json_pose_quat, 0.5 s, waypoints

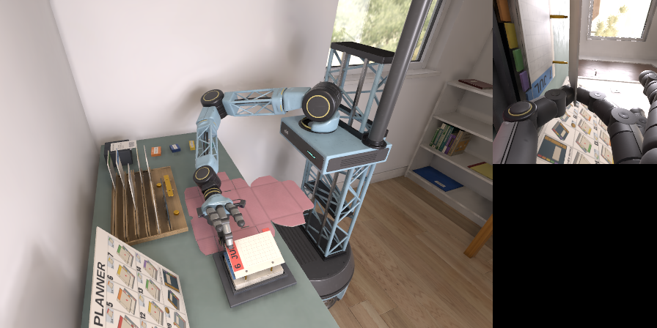R 572 363 93, 2 99 -12, 1 12 99, 0, tips 0 -11 175, 30 95 176, 0 8 178, -30 97 176. Base. Camera 728 865 717, -31 -78 -55, -94 35 3
{"arm": {"position": [0.572, 0.363, 0.093], "rotation": [0.002, 0.011, 0.750, 0.661], "gripper": 0.000, "thumb": [0.000, -0.011, 0.175], "index": [0.030, 0.095, 0.176], "middle": [0.000, 0.008, 0.178], "ring": [-0.030, 0.097, 0.176]}, "base": [0.000, 0.000, 0.000]}

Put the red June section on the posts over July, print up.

{"arm": {"position": [0.572, 0.363, 0.081], "rotation": [0.005, 0.009, 0.755, 0.655], "thumb": [0.000, 0.008, 0.166], "middle": [0.000, -0.022, 0.161]}}
